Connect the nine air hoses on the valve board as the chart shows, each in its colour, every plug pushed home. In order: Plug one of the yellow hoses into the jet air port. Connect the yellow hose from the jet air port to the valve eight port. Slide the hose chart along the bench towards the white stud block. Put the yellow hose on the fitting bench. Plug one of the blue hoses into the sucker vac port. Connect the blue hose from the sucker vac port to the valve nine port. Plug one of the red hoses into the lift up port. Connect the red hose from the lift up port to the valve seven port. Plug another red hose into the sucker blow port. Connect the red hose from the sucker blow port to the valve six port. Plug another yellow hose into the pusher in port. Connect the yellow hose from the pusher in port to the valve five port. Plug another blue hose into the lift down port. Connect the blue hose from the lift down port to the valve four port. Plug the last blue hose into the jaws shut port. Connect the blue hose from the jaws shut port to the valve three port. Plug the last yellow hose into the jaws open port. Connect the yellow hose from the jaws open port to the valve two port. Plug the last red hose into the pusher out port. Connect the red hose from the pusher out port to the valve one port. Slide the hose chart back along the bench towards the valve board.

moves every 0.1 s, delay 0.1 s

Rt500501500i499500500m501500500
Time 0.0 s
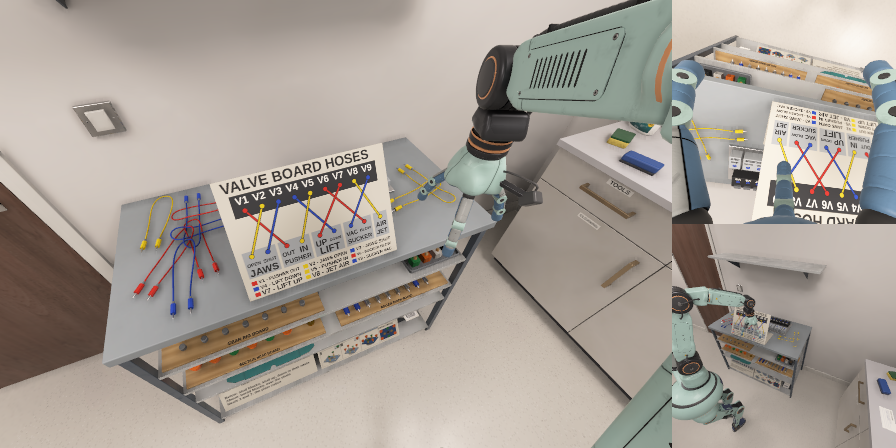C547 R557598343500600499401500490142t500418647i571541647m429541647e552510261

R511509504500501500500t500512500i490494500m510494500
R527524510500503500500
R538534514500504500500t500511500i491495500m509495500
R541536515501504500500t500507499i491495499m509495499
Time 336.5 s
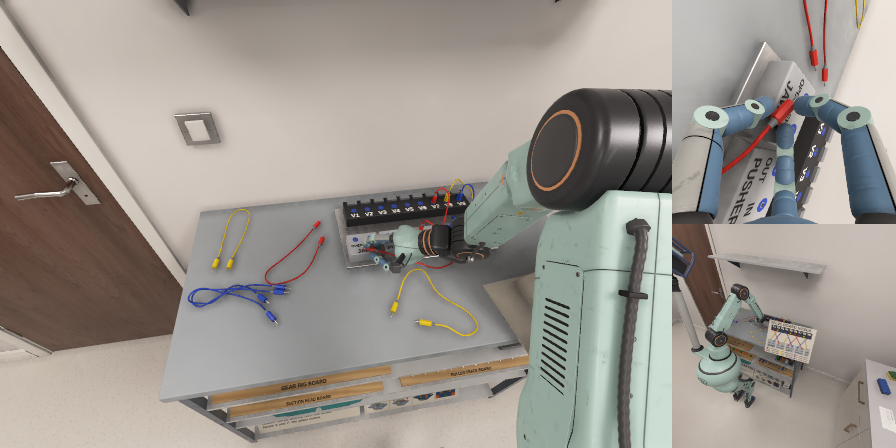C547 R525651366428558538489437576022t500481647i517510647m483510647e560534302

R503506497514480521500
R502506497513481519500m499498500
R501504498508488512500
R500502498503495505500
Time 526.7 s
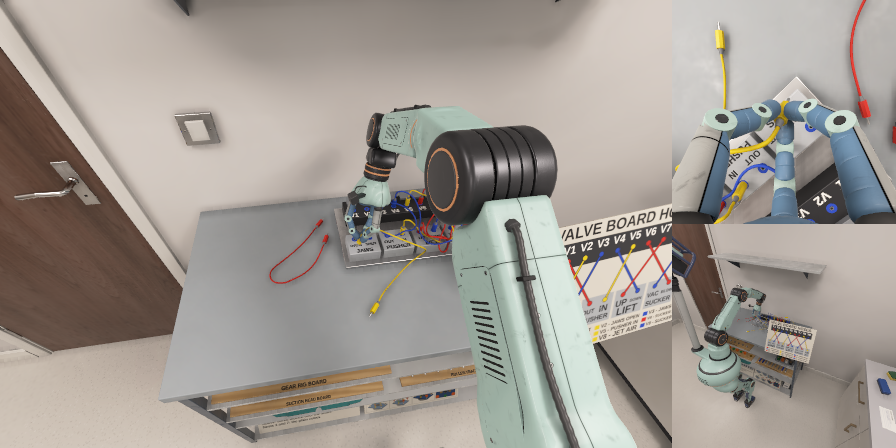C547 R517639368486591462461530587007t500488646i508504646m489508647e541549313

R495499505516513475500
R494504512514511481500
R491513522510507489500
R493515521505504495500
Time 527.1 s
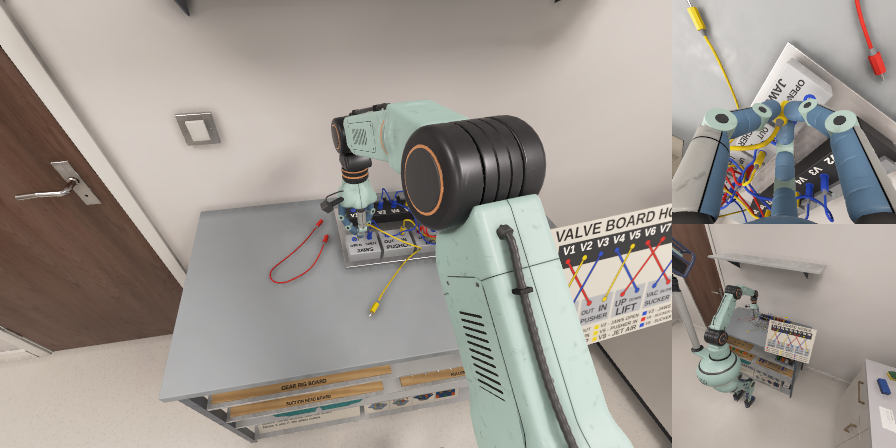C547 R515640373512598481484521597007t500488646i508504646m489508647e533544308

R497508510
hold
R500500499
hold
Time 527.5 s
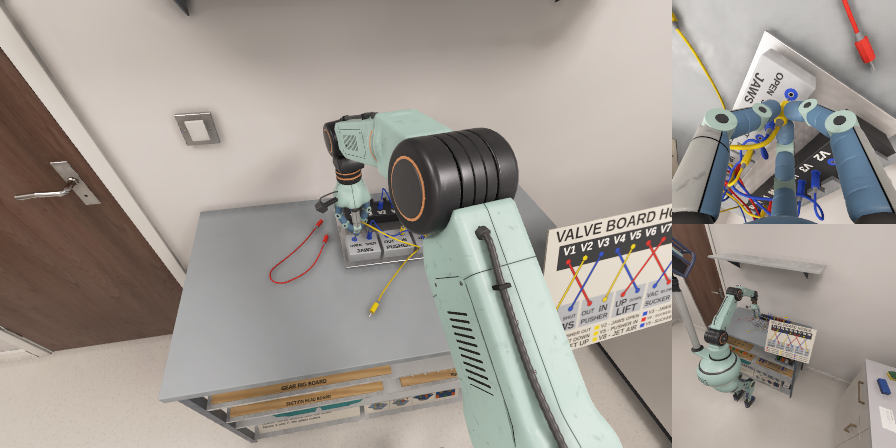C547 R514643377514598484487518597007t500488646i508504646m489508647e530549311

hold
R500502500
R500505501
R499506501
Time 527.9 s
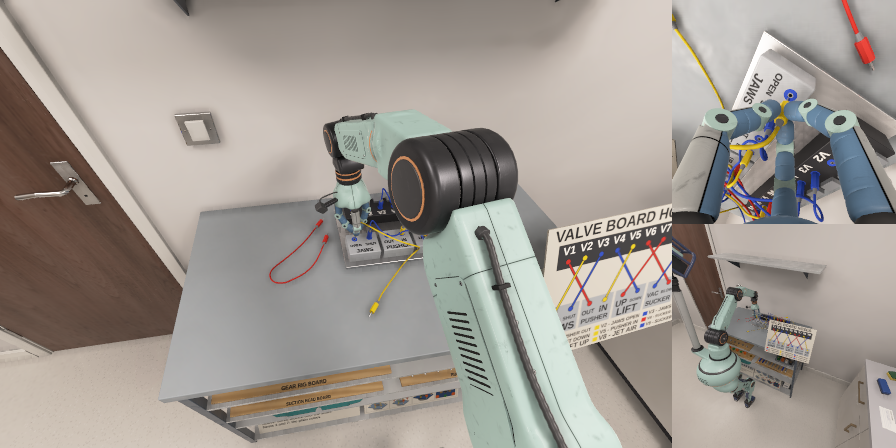C547 R514644377514598484487518597007t500488646i508504646m489508647e530549311

R500505501
R500504500
R501505500
R500505500t500510496i489494494m513491493
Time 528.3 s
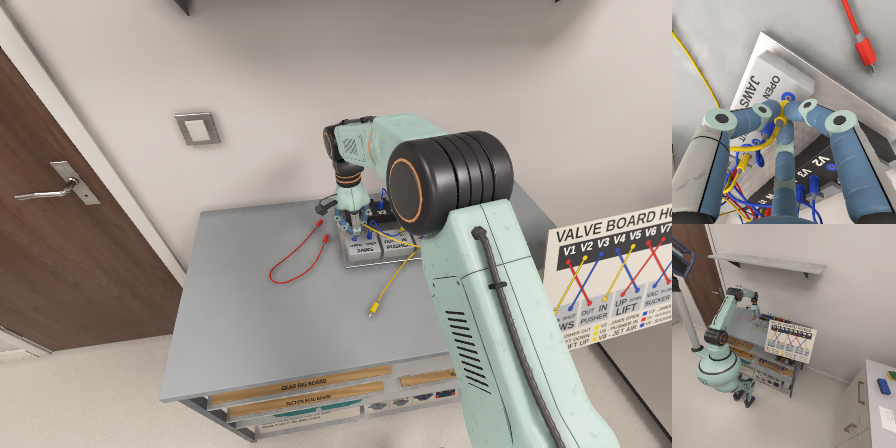C547 R514645378514598484487518597007t500488646i508504646m489508647e530550312

R500506500499500500500t500511495i488494493m514490492
R500506500m515490491
hold
Rt500512494
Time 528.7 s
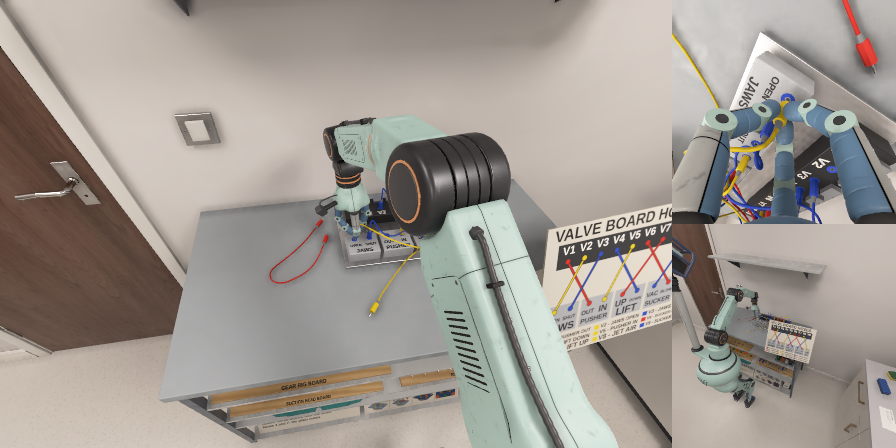C547 R514646378514598483487519597007t500488647i507504645m489507647e530551312

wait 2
R500502500
R500498500
R500497500
hold
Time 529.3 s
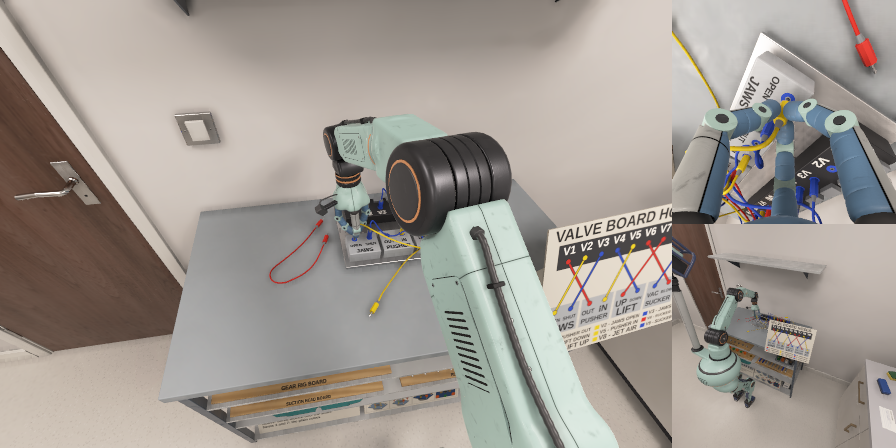C547 R514645377514598483487519597007t500488647i508504646m489508647e530550312

R500499500
hold
hold
hold
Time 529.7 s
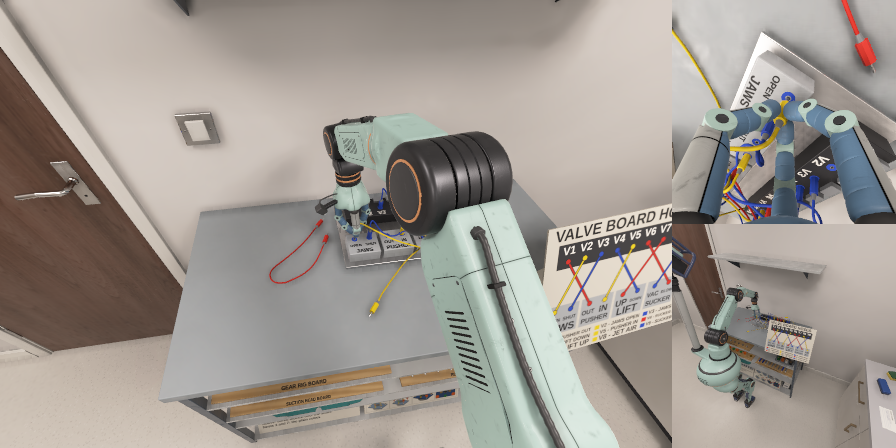C547 R514645378514598483487519597007t500488647i508504646m489508647e530550312

R500500500501500499500
R501501501
R501503501
R501504500
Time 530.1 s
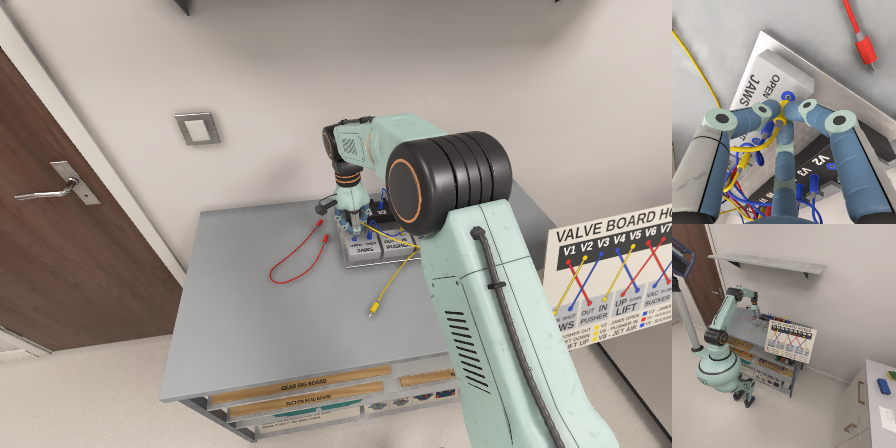C547 R514645378514598484487518597007t500488647i508504646m489508647e530550312

R500505500
R500506500
R500507500
R500507500
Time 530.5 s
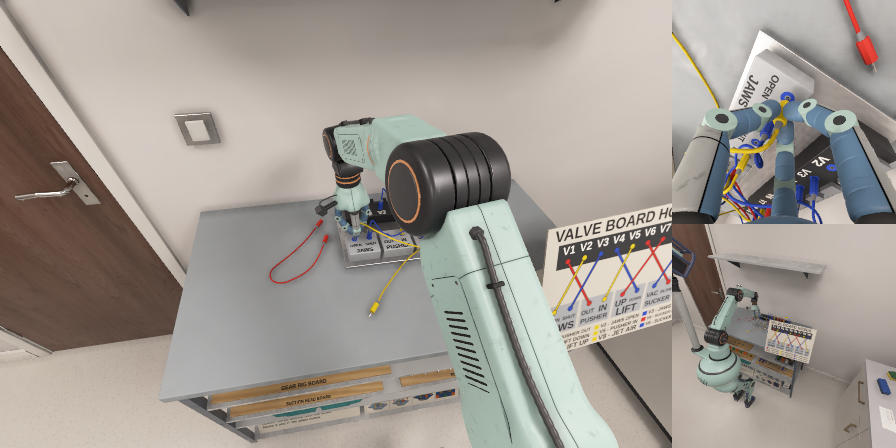C547 R514646378514598484487518598007t500488647i507504645m489508647e530550312

hold
hold
R500502500
R500498500i490496495
